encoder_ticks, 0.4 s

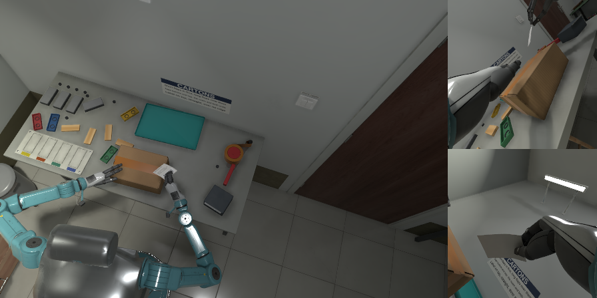R joints 15 44 -22 123 -52 -8 77, 539 -166 224, 88 33 -35, 21 39 90, 0, tips 15 41 124, 21 54 125, 4 52 124. L joints 61 64 -78 120 27 -18 41, 496 152 88, 32 -32 -89, -64 62 -45, 30, tips 56 -104 74, 27 -143 97, 5 -154 102. Torso joints 259. Base. Camera 40 -394 1758, 41 0 -91, 17 -98 8
2215,2546,1795,3452,1457,1961,2929,0,15,41,124,21,54,125,4,52,124,2739,2777,1161,3408,2356,1840,2515,30,56,-104,74,27,-143,97,5,-154,102,259,0,0,2048

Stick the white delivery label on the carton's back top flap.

2276,2373,1818,3311,1454,2264,2874,0,14,47,123,21,51,124,5,48,122,2739,2778,1162,3408,2356,1840,2515,29,56,-104,74,27,-143,97,4,-153,102,259,0,0,2048
